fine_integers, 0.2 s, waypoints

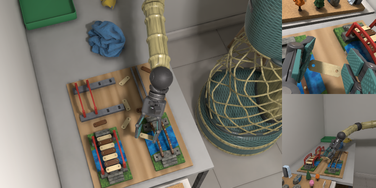R 648 499 915, 24 71 -66, 95 -33 0, 57. Camera 711 1081 2299, -3 -48 -88, -100 3 2
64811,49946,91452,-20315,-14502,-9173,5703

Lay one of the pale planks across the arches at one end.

62689,46005,91452,-17123,-16254,-8568,4744
